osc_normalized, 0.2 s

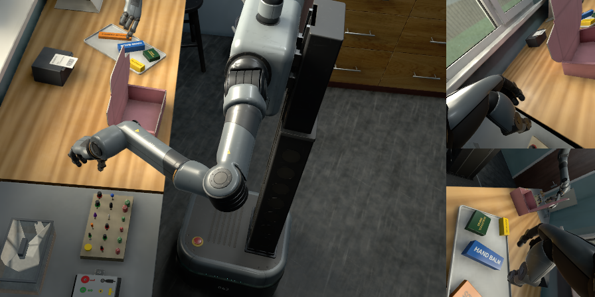R 587 -359 871, 41 14 -90, -34 94 0, 36, tips 17 10 124, 27 82 125, 6 44 75, -13 40 67. L 466 319 883, -3 -8 -100, -90 43 0, 39, tips 16 -19 124, 26 -74 125, 6 -74 125, -15 -75 121. Base. Camera 30 1249 2095, 5 -67 -74, -98 -19 11

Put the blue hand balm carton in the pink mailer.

[0.020, -0.018, -0.004, -0.011, -0.020, 0.063, 0.25, 0.000, 0.000, 0.000, 0.000, 0.000, 0.000, 0.000, 0.000, 0.000, 0.000, 0.000, 0.000, 0.000, 0.000, 0.000, 0.000, 0.000, 0.000, 0.19, 0.000, 0.000, 0.000, 0.000, 0.000, 0.000, 0.000, 0.000, 0.000, 0.000, 0.000, 0.000, 0.000, 0.000, 0.000]
